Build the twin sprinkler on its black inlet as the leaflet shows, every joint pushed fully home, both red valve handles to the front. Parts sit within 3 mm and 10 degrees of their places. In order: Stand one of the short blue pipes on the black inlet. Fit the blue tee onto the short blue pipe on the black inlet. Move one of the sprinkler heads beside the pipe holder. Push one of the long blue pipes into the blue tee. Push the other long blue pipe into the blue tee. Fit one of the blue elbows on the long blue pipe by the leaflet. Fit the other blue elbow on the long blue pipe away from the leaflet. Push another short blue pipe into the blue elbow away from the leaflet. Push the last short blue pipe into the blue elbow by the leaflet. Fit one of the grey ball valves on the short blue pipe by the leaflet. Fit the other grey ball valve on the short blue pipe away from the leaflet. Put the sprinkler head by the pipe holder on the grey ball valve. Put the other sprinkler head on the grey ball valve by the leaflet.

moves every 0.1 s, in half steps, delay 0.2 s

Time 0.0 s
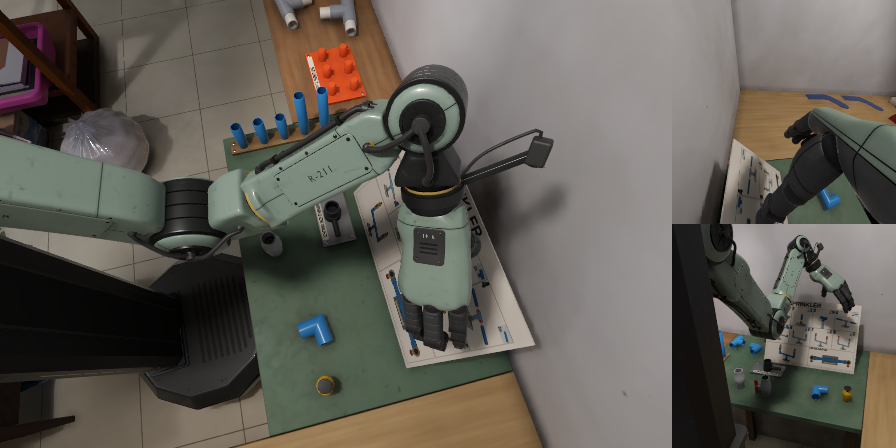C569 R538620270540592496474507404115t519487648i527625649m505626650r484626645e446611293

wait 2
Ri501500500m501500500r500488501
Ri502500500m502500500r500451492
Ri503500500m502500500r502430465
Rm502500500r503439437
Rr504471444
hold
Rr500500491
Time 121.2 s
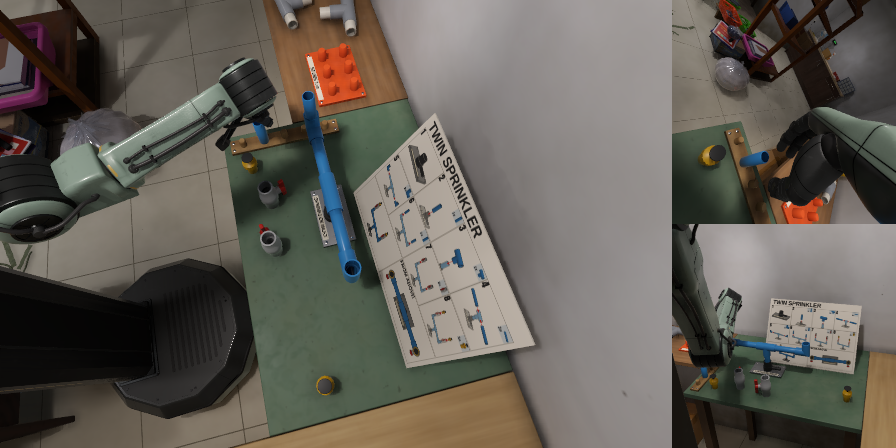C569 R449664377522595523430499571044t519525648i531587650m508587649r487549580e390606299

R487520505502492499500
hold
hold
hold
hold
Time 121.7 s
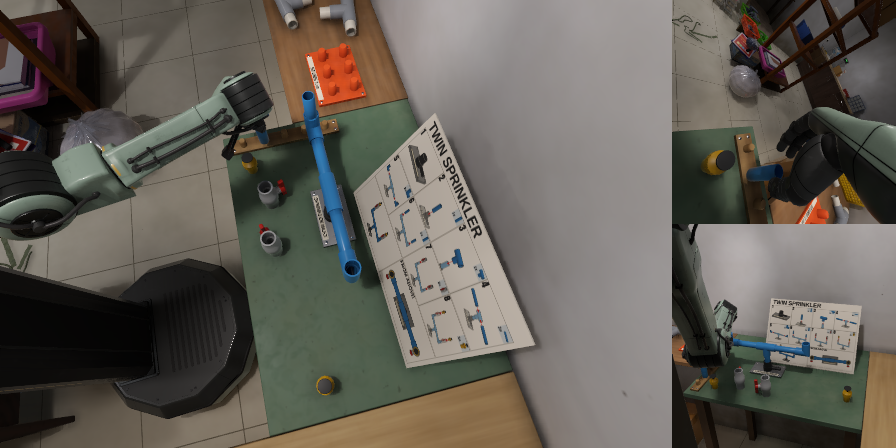C569 R443673379521594527422500562044t519525648i531587650m508587649r487549580e389606300

R505514504t500503500i500497500m500497500
R506528508t501502500i499499500m499500500
R507532510t501510498i499496499m500496499r500500498
R507530510t500501500i500498500m500499500r500499500
R506528508499500498500t500502500i500499500
R503520505t501509498i500495499m500495499r500500498
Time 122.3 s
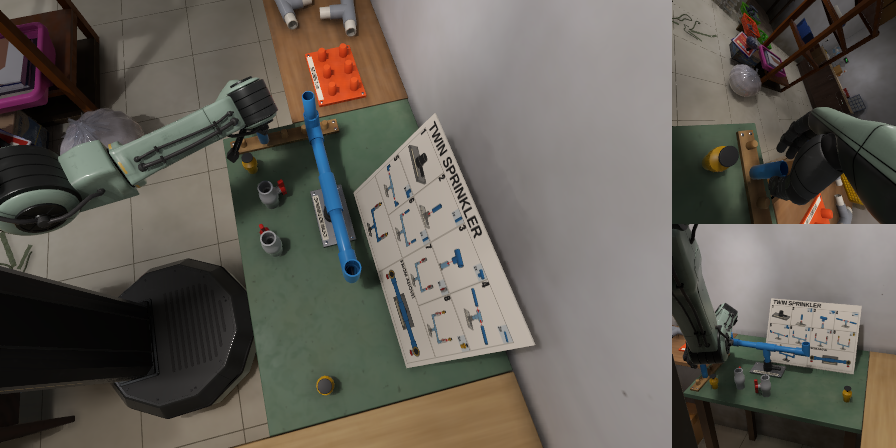C569 R445678381520594526422499562039t520528648i530585650m508586649r487549580e391605302

R501510502t500499501i500499501m500499501r500501500
Rt500505500i500497500m500497500r500501499
R500500500t499494502i500502501m500502501r500500502
hold
hold
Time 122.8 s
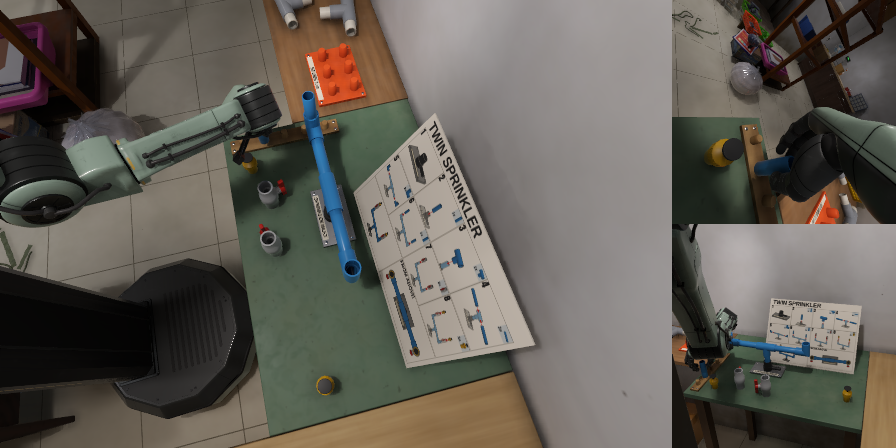C569 R446683382521594526422500562031t520532648i531582650m508582649r487549579e394603304

R500500500t500502500i500498500m500499500
Rt500506500i500495500m500495500
hold
Rt500505500i500495500m500495500
Rt500504500i500495500m500495500
Rt500504500i500495500m500495500
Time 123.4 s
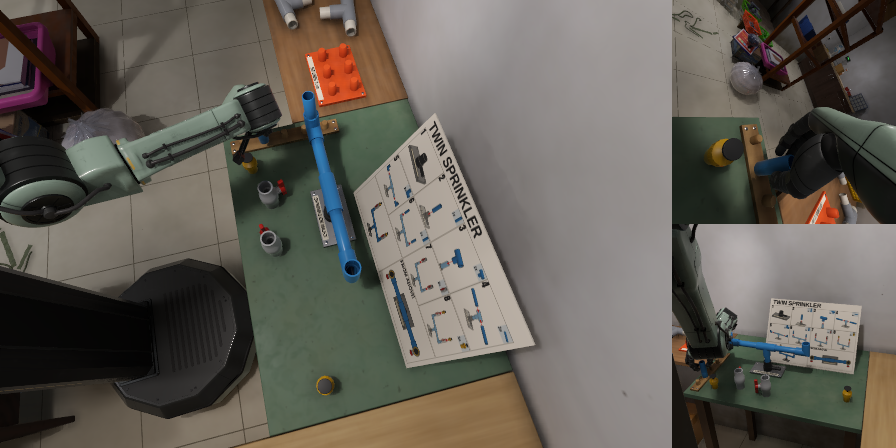C569 R446683382521594526422500562025t519535649i531578650m508579650r487548580e394603304

Rt500499500i500499500m500495500
Rt500504498i500498499m500499499r500500499
Rt501511497i499496499m500498499r500500497
Rt501516496i499494498m500497498r500500496
R500498500m499495498
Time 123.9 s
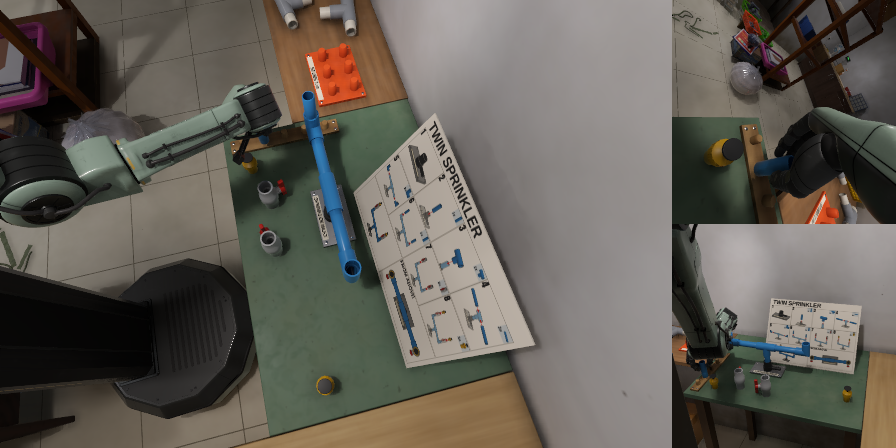C569 R446683382521594526422500562020t519536649i531575650m508575650r487548580e394603304

R500490500i499492498m499494498r500500496
R500480500
R500470500m500493497r500500497
R500466500t501513496r500501497
R501464502i499492497r500501497
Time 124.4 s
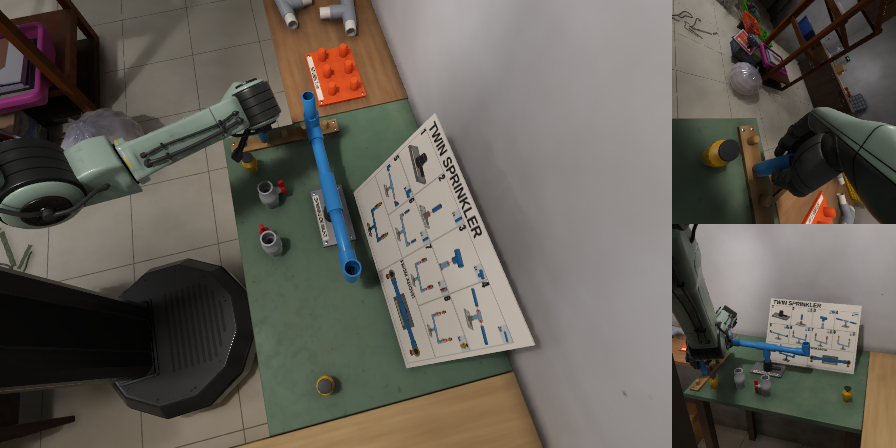C569 R446679382521594526422500562018t519538648i531575650m508576650r487549574e393604303

R500468500t502514496r500501497
R500482500r500501497
hold
hold
Rt501515496r500502499
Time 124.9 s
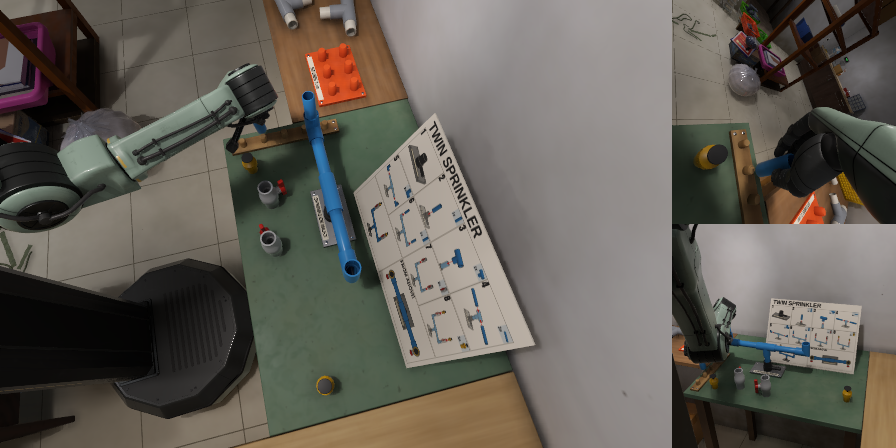C569 R446672382521594526422500562017t520538648i531574650m508575649r487550569e391604302

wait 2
R510492479499508503500
R523486457499516503500
R530480440500520504500
R536474430500522504500
R542470424498524505500
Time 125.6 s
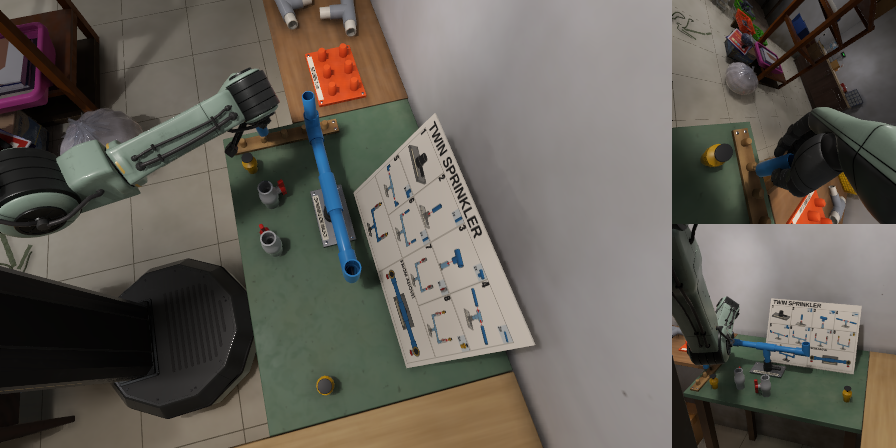C569 R448671378522595524426500567017t519538649i531574650m508575649r487552568e391605300

R546466423497526504500
R546464420497526504500
R548462419497524504500
R551460420497524504500
R552458422499524503500
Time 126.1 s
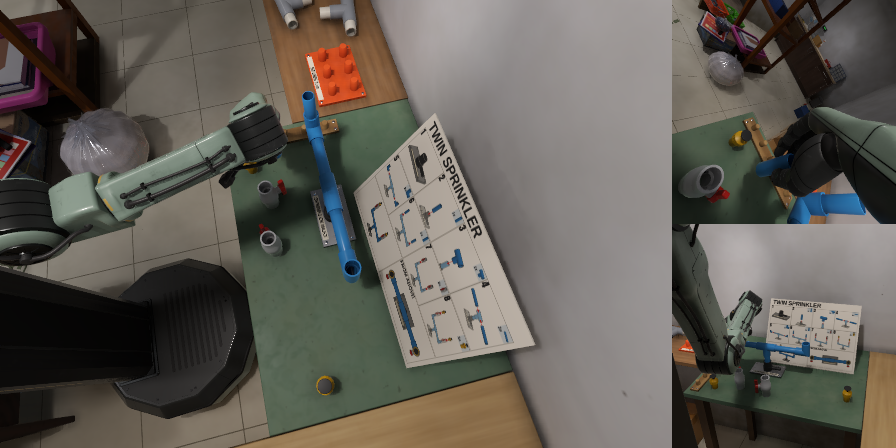C569 R459662356523596519443497582017t519538649i531574650m508575649r487552568e389608290

R552458422499522503500
R552458422497522504500
R551460420496522502500
R553462419498522501500
R553462419498520501500
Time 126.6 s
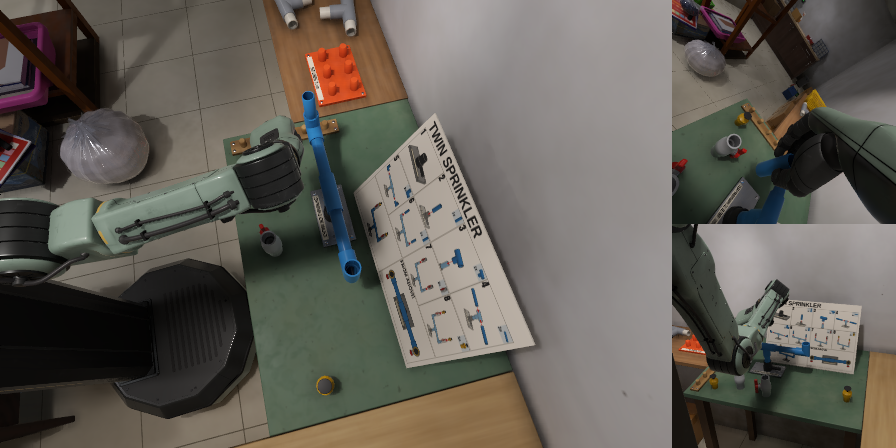C569 R473650334523596514463496593017t519538649i531574650m508575649r487552568e393607284

R553464419498520501500
R551470420498520501500
R550472418498520501500
R549478416500520500500
R546486420499520498500
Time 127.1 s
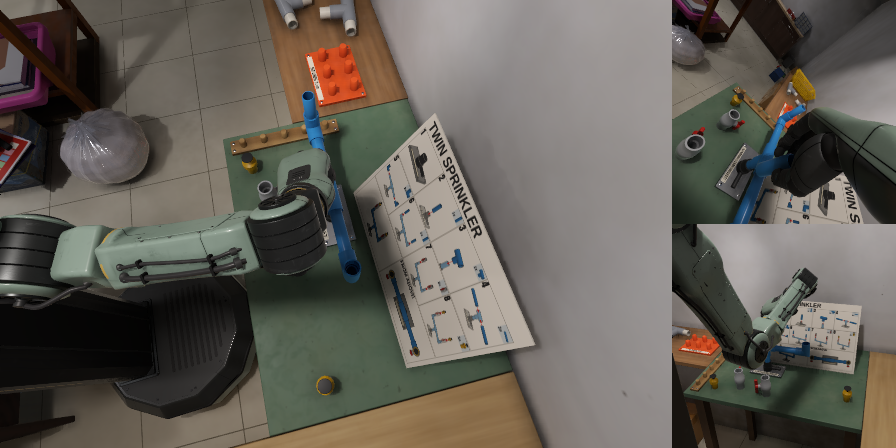C569 R488640310524597508482496598017t519538649i531574650m508575649r487552568e401604276

R539494428499518498500
R531504439499514498500
R523514457499510498500
R512522476498506501500
R504514491
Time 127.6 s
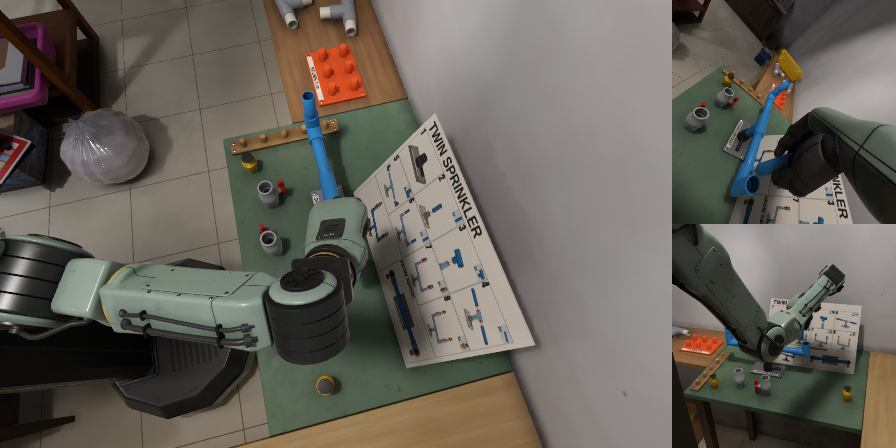C569 R500637289525597505500495600017t519538649i531574650m508575649r487552568e407600269

R502504499499502498500
hold
R498500501
hold
hold
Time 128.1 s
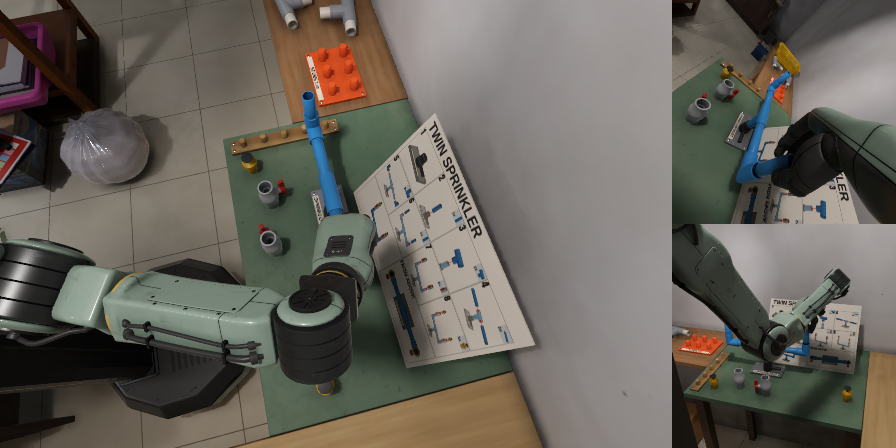C569 R501641286525597503503496600017t519538649i531574650m508575649r487552568e408600268

hold
R501502502498500501500
R499506503
R499510503498500501500
R500512500
R500512500
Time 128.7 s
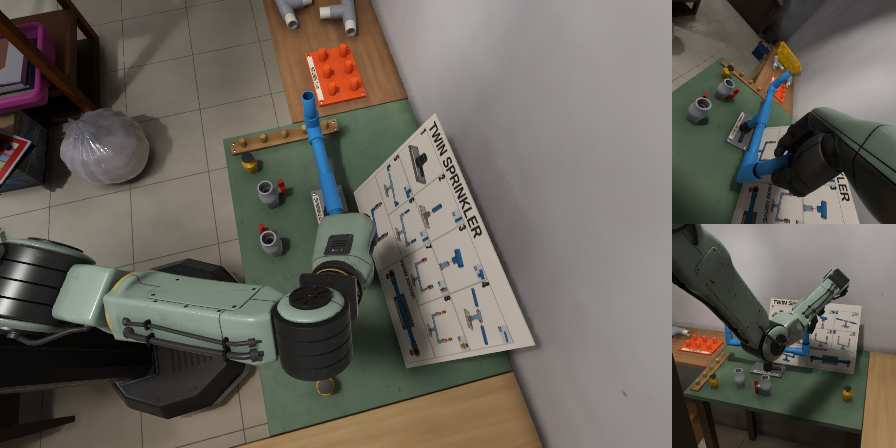C569 R501641286525597503503497600017t519538649i531574650m508575649r487552568e408600268

R500510500
R500506500
hold
hold
hold
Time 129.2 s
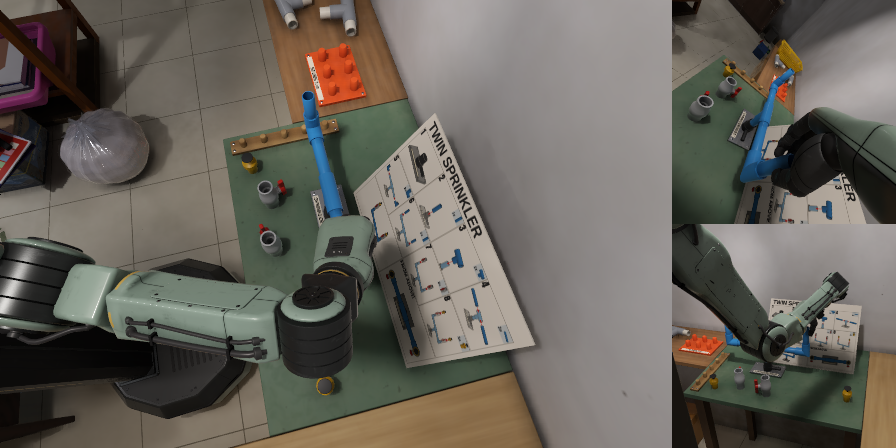C569 R501644286525597502503497600017t519538649i531574650m508575649r487552568e407600268

hold
R498508501t502521493i497489497m500491497
R498516501t503524492i497487496m500489496
R498518501t503525491
R500518500
R500520500
R498520501
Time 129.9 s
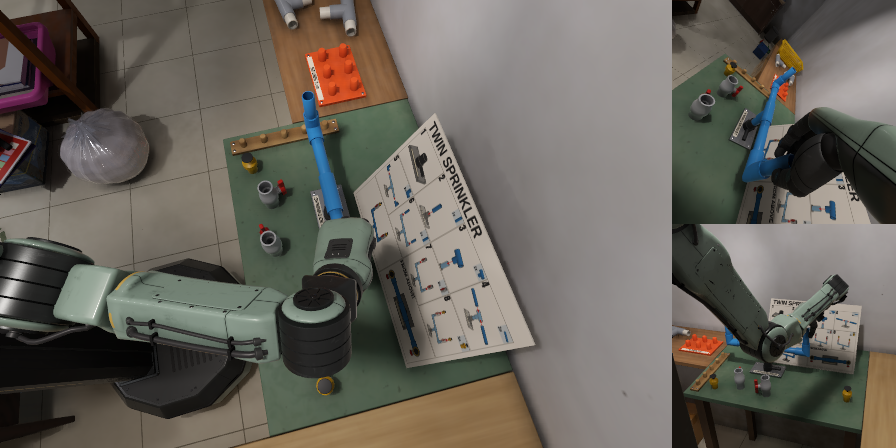C569 R501646286525597502503497600017t519538648i530574650m508575649r487552568e407600268

R498516501
hold
hold
hold
hold
R498504501t501513496i499493498m500494498
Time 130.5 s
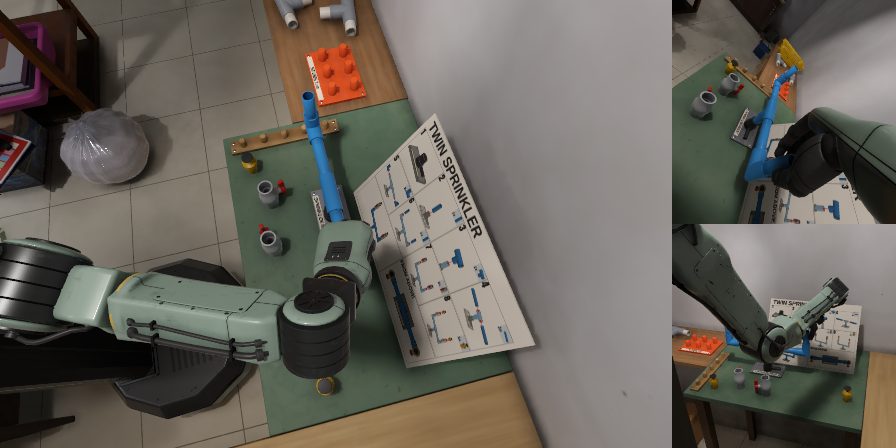C569 R501648286525597502503497600017t519539648i530574650m508575649r487552568e407600268

R498496501t500499500i500499500m500499500
Ri500501500m500501500
R500500500
Rt500500499i500501500m500501500
Ri500501500m500501500
Rt500495500i500505500m500505500r500500501
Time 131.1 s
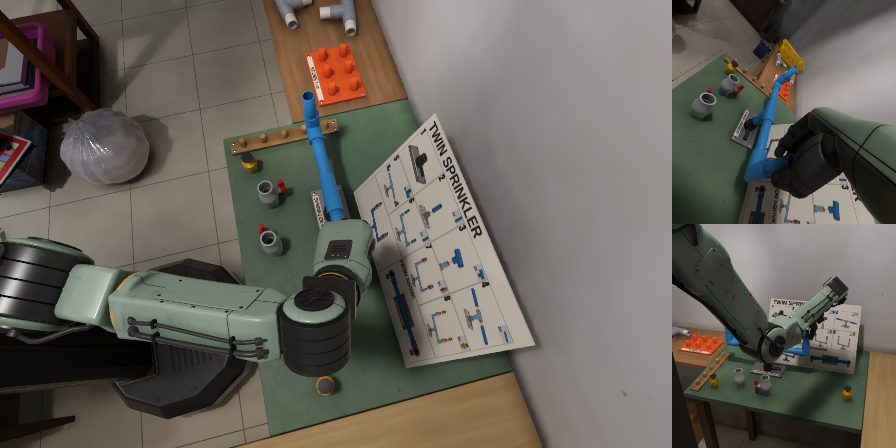C569 R501648286525597502503497600021t519536649i531575650m508576650r487552568e407600268

R500496500t500491500i500510499m500509499r500498505
R494476501t500488501i500512500m500512500r500499506
R486454503498498501500t500489500i500512500m500511500r500499506
R475452517498494505500r500499506
R465464536497488511500m500503500r500498505
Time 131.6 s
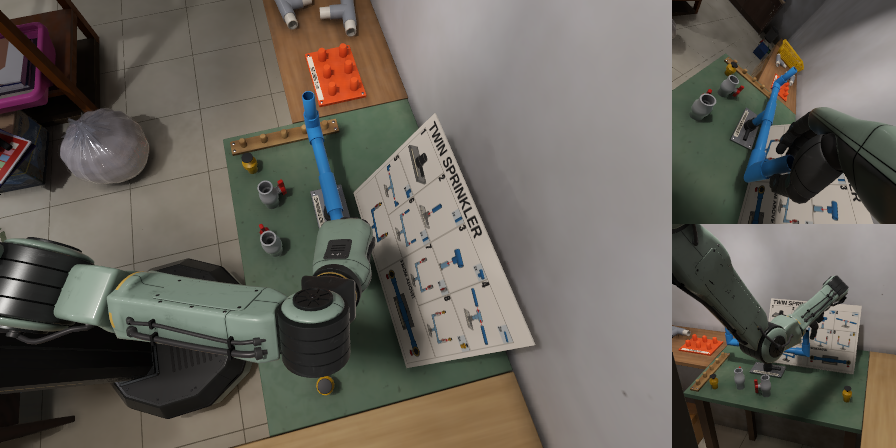C569 R501646286525597502503497600038t519528648i531584649m508585649r487551572e406601268

R453486558495482516500t501498500i500501500r500498504
R445506576493478522500
R442520584493476526500
R442530584493474526500r500500501
R443538581492474524500
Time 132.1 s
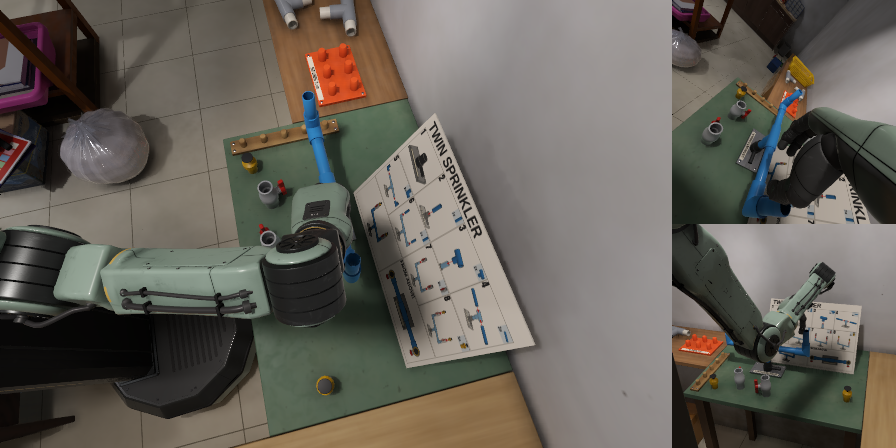C569 R489639298514599500490501599052t519521648i531592650m508592650r487548579e406601273

R444544579494476523500
R445550578494478523500
R446556575493478522500
R451558570494478519500
R455558566496480518500
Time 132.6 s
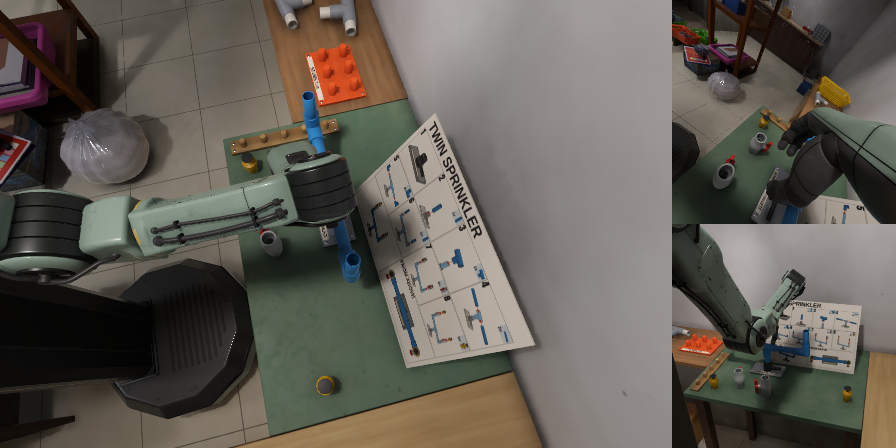C569 R472650320491599493466503594052t520521648i531592650m508592650r487548580e408600285

R458556558497484515500
R464552548497486513500
R473546534498490510500
R481536523499492507500
R490520512
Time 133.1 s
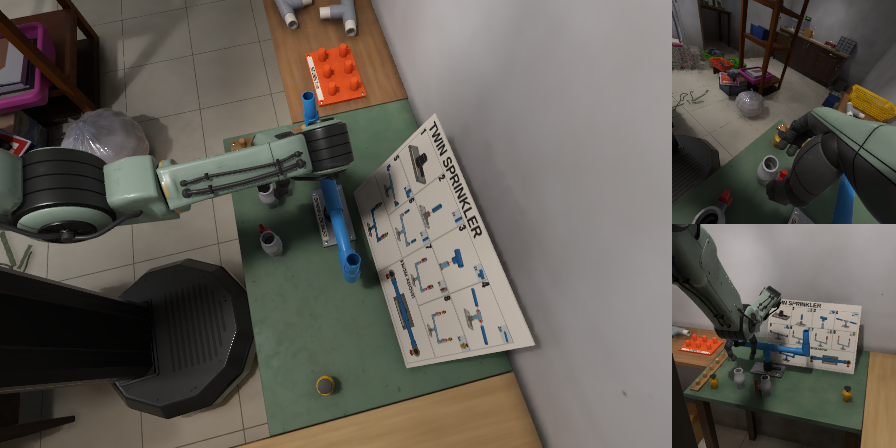C569 R459666337476596485449501586052t520521648i531592650m508592650r487548580e413595296

hold
hold
hold
hold
hold
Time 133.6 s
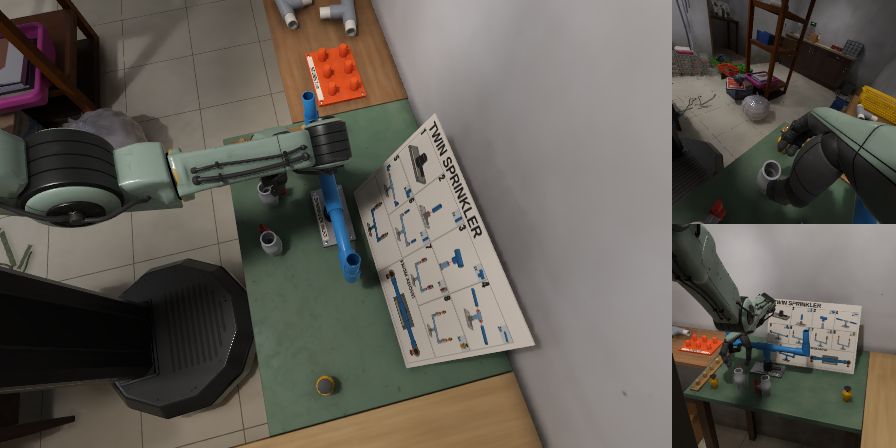C569 R456671341474595483446500584052t520521648i531592650m508592650r487548580e415592299

R497514499t500503500i500497500m500497500
R494528496i500499500m500499500
R493532495t500511499i500495500m500495499r500500497
R493530495t500501500i500498500m500498500r500500499
R493526495t500504500i500497500m500497500
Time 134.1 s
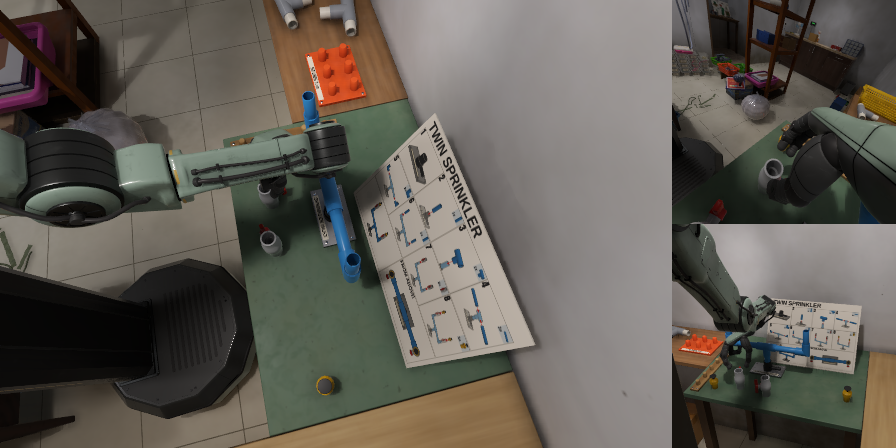C569 R455674340474595483446500584049t520522648i531590650m508590650r487548580e416592299

R493522495t500497501i500500501m500500501r500500502
R496512497i500500501
Ri500501500
Ri500500499
hold
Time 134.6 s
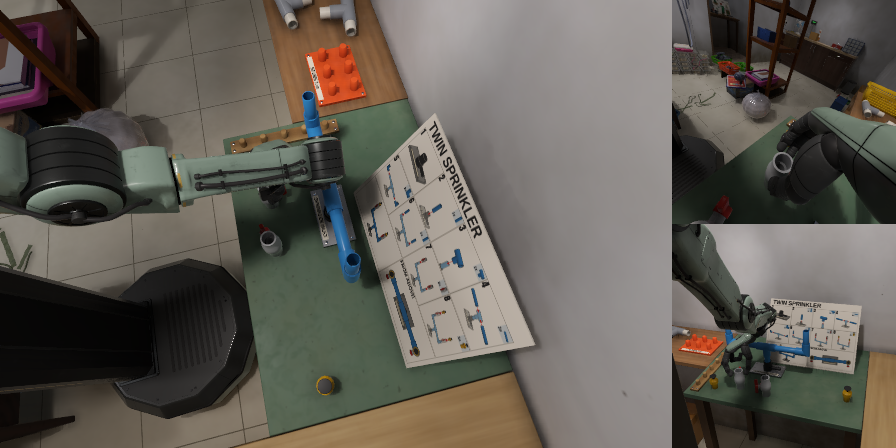C569 R454681339474595483446500584043t520526649i531588651m508588650r487548580e417591299

Rt500502500i500497500m500498500
Rt500506500i500496500m500495500
Ri500496500m500495500
Rt500505500i500495500m500495500
Rt500505500i500495500m500494500
Rt500505500i500495500m500495500
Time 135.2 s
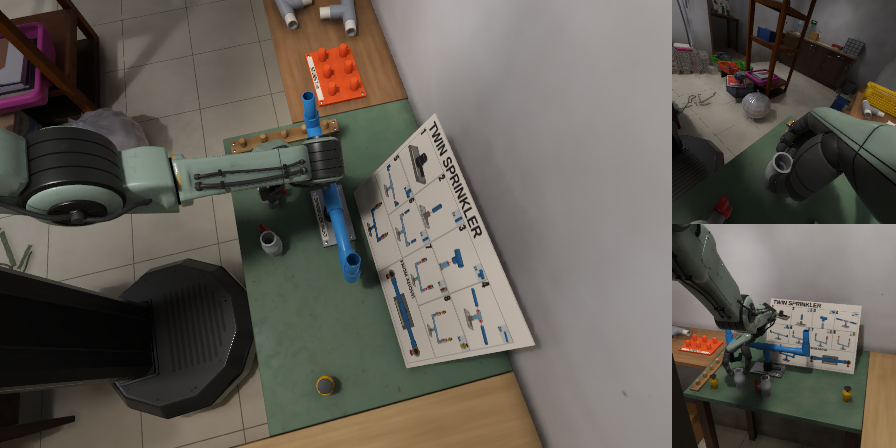C569 R454681339474595483446500584035t520530649i531584650m508583650r487548580e417591299

Rt499500500i500495500m500499500
Rt500502499i500499500m500498499
Rt500509498i500498499m500496498r500500498
Rt501515496i499496498m500493497r500500496
R500498500t501518495i499494498m500492497
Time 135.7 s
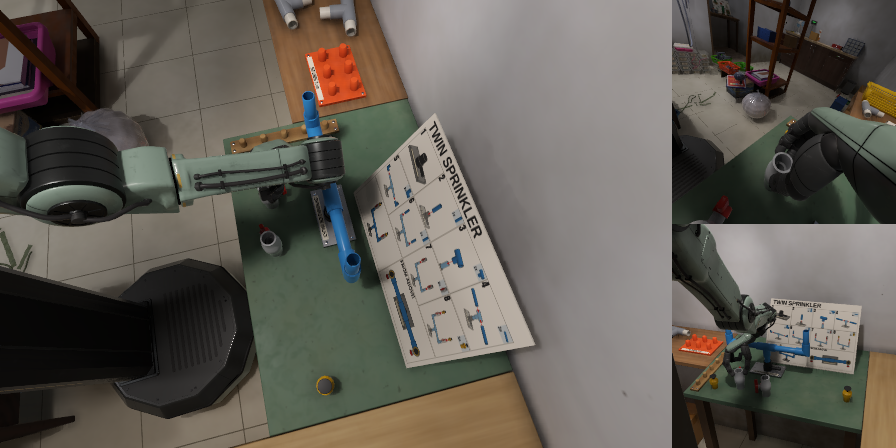C569 R454681339474595483446500584030t520531649i531579650m508580650r487548580e417591299

R500490500r500500496
R500478500t501515496i499493498r500500497
R500470500m499491497r500500497
R500466500r500501497
R500466500
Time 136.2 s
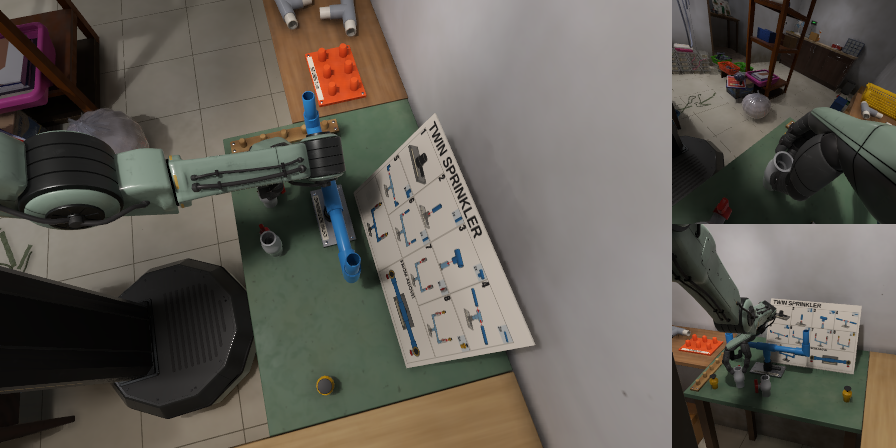C569 R454678339474595483446500584027t520533648i531579649m508580650r487549574e415593298

R500468500r500501497
R500480500
Rr500501497
hold
hold
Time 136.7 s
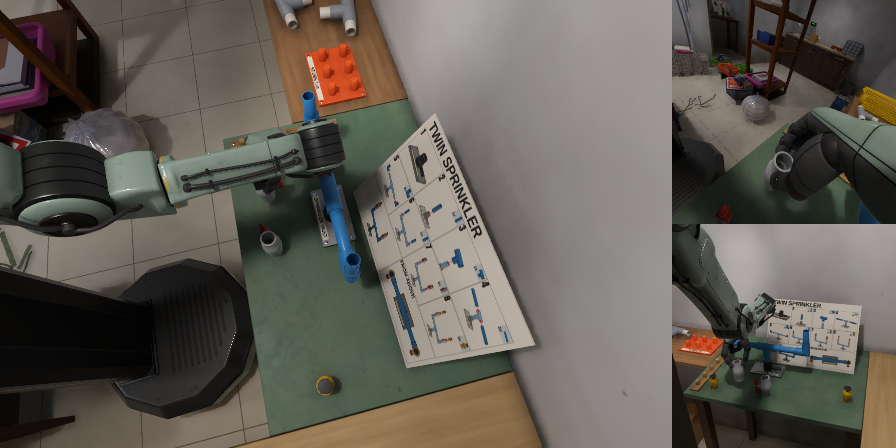C569 R454670339474595483446500584027t520533648i531579649m508580650r487550570e412595297

Rr500501498
hold
hold
R504500498490510498500
R507500496480520497500
R509496495478524496500
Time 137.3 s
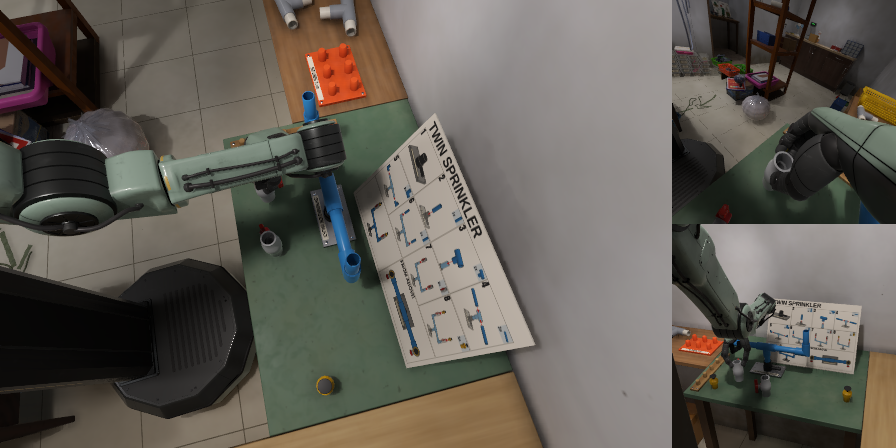C569 R454670339474595483447501585027t520533648i531579649m508580650r487551567e412595297

R511492495477526494500
R514490493477528494500
R516488492477530494500
R520484492479530495500
R523480493481530494500
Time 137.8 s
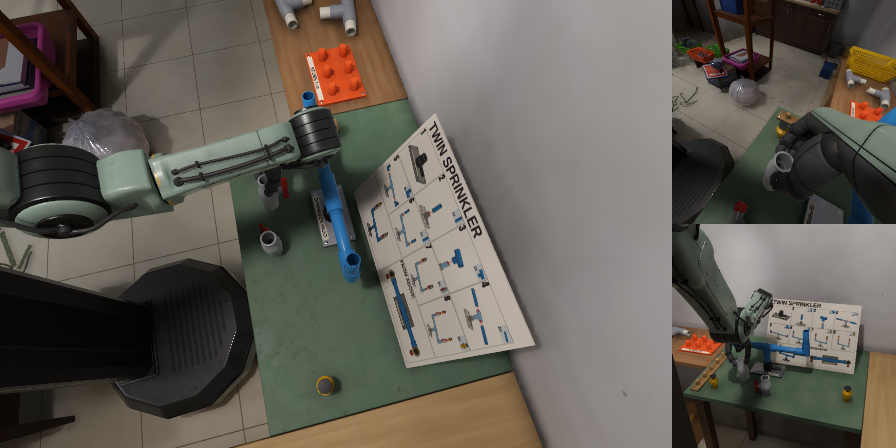C569 R457669336472591469470523593027t520533648i531579649m508580650r487551567e409597297

R523476493481532494500
R522476491481532494500
R526474489483532493500
R528472488483532493500
R527472486483532493500
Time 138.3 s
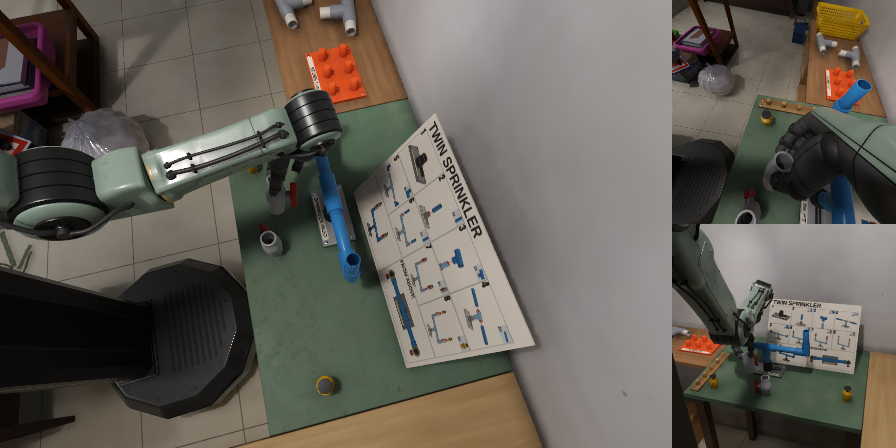C569 R463663334465586462501541591027t520533648i531579649m508580650r487551567e408598296

R527472486485534492500
R527470486487534493500
R527470486487534493500
R527468486487534493500
R528468485487534493500
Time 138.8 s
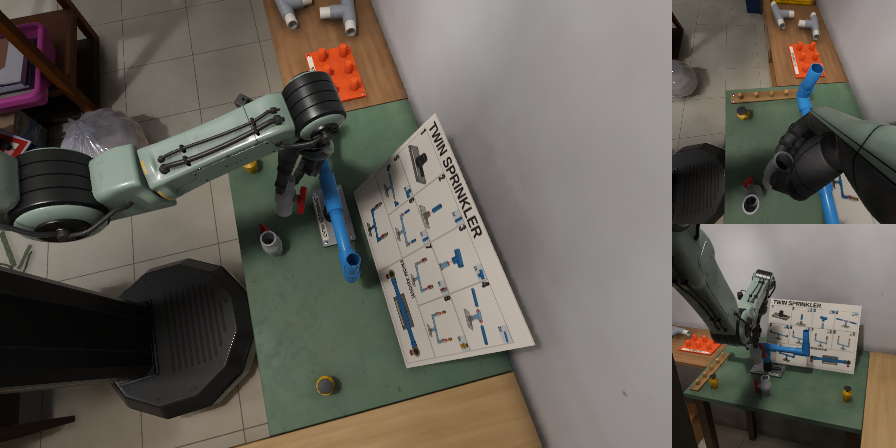C569 R471654330458583463532552579027t520533648i531579649m508580650r487551567e408598296

R528470485487534493500
R526470484489534492500
R525470483491534491500
R527468482491534491500
R526468480489534492500
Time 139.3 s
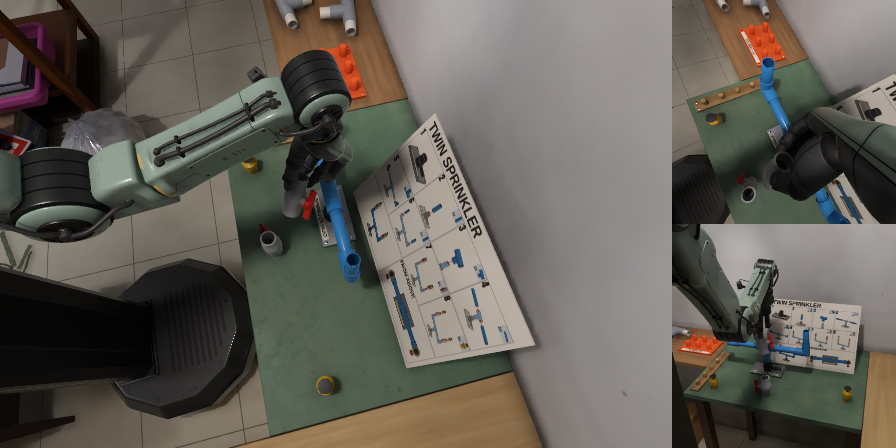C569 R478646326452582469560556557027t520533648i531579649m508580650r487551567e410597295

R526470480491536491500
R525470483493534490500
R522470482491534491500
R521472480491536491500
R519476481493532490500
